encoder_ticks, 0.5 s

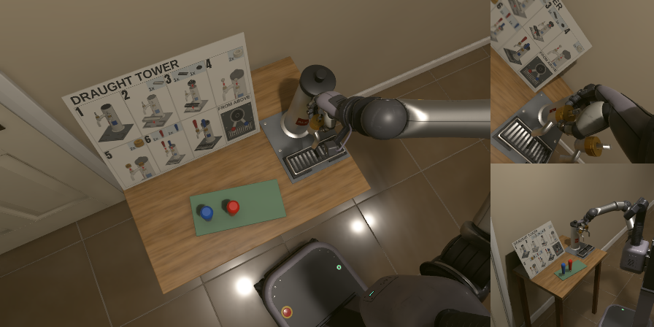R joints 147 39 56 107 -83 -72 70, 499 -100 1027, -1 0 -100, 98 -18 -1, 25, tips 12 21 104, 20 58 105, 5 59 105, -8 34 51. Torso joints 647. Base. Camera 371 255 1668, 21 -24 -95, -60 -80 7
3715,2494,2689,3266,1106,1231,2848,25,12,21,104,20,58,105,5,59,105,-8,34,51,647,0,0,2048

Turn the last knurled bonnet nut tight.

3721,2300,2632,3141,1197,1022,3270,25,12,20,104,20,60,105,5,60,105,-8,34,50,647,0,0,2048
